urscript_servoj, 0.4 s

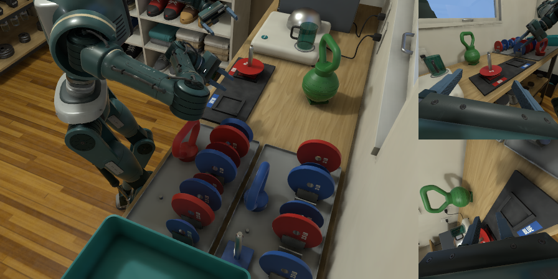R joints 80 41 -103 132 20 -88 -4, 455 -130 977, 77 -3 -63, -62 -23 -75, 34. L joints 43 58 -59 70 -15 62 -127, 533 269 973, 34 -94 -9, -89 -29 -35, 110. Torso joints 437. Base. Camera 214 -1071 1712, 13 68 -72, 98 -19 0
servoj([1.3893, 0.7221, -1.7982, 2.3019, 0.3532, -1.5382, -0.0748]) # right
rq_move(176) # right
servoj([0.7467, 1.0151, -1.0213, 1.2190, -0.2669, 1.0822, -2.2244]) # left
rq_move(0) # left
set_torso([0.437])
set_base([0.000, 0.000, 0.0000])

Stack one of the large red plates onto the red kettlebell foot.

servoj([1.5695, 1.1185, -1.7991, 2.4009, 0.7111, -1.3078, -0.4692]) # right
servoj([0.7478, 1.0169, -1.0214, 1.2224, -0.2674, 1.0801, -2.2222]) # left
